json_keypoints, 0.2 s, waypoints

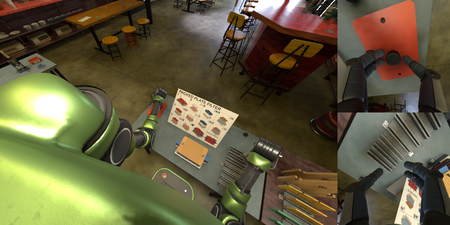R 466 -282 191, 0 0 -100, -76 64 -1, 46, tips 0 -32 145, 12 30 147, -12 31 147. L 558 454 44, 0 0 -100, 26 97 0, 39, tips 0 29 146, 12 -28 147, -12 -28 147. Base. Camera 94 38 881, 47 29 -84, 53 -85 0
{"right": {"points": [466.0, -281.5, 310.5, 491.6, -303.2, 190.7, 441.3, -260.8, 190.4], "thumb": [0.0, -32.3, 145.5], "index": [11.5, 30.5, 146.7], "middle": [-11.5, 30.7, 146.8]}, "left": {"points": [558.3, 453.9, 164.0, 565.9, 482.9, 44.1, 550.3, 425.6, 43.9], "thumb": [0.0, 28.7, 145.6], "index": [11.5, -27.8, 146.6], "middle": [-11.5, -27.8, 146.6]}, "base": [0.0, 0.0, 0.000]}

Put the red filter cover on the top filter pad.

{"right": {"points": [466.0, -281.6, 310.4, 491.5, -303.3, 190.6, 441.2, -260.9, 190.3], "thumb": [0.0, -31.9, 145.8], "index": [11.5, 30.6, 146.6], "middle": [-11.5, 31.1, 146.8]}, "left": {"points": [558.6, 454.4, 159.2, 565.2, 479.2, 39.3, 552.0, 430.5, 39.1], "thumb": [0.0, 23.7, 145.6], "index": [11.5, -22.8, 146.6], "middle": [-11.5, -22.8, 146.6]}}
